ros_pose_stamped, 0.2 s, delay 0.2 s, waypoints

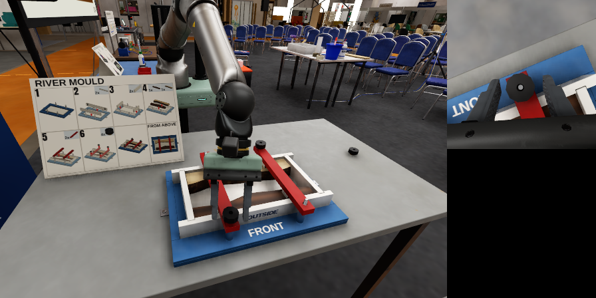R 802 47 96, 43 -14 -89, -30 -95 0, 52. Base. Camera 1080 -55 437, -81 24 -53, 27 96 3
pose: {position: {x: 0.8018, y: 0.0474, z: 0.0963}, orientation: {x: 0.962, y: -0.147, z: 0.228, w: 0.036}}
gripper: {position: 0.0517}
base: {forward: 0.0000, left: 0.0000, turn_left: 0.000}

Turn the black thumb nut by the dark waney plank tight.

pose: {position: {x: 0.8023, y: 0.0479, z: 0.0968}, orientation: {x: 0.934, y: 0.270, z: 0.224, w: -0.064}}
base: {forward: 0.0000, left: 0.0006, turn_left: 0.000}
